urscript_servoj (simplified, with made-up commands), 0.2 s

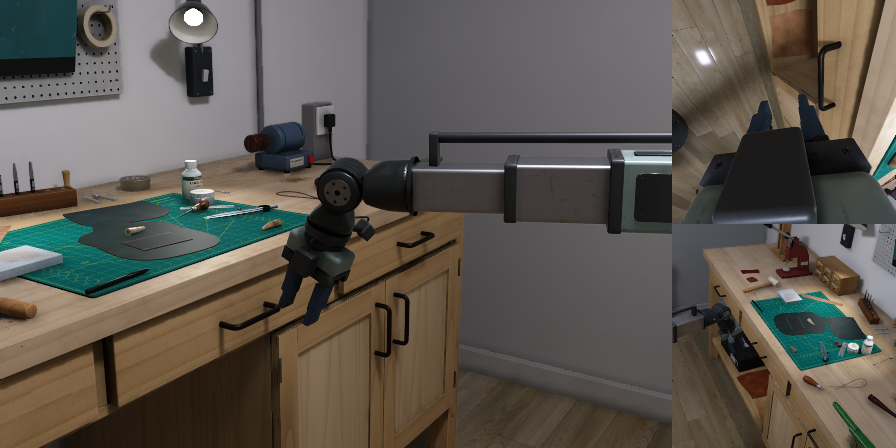R joints 53 88 109 106 -7 -67 -70, 503 -651 80, 13 -35 -93, 29 -88 38, 40. Camera 1133 277 497, -58 -77 -25, -80 60 0
servoj([0.9321, 1.5339, 0.109, 0.106, -0.1202, -1.1675, -1.2297])
rq_move(147)

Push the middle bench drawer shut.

servoj([0.9312, 1.5400, 0.107, 0.104, -0.1202, -1.1730, -1.2293])
rq_move(50)
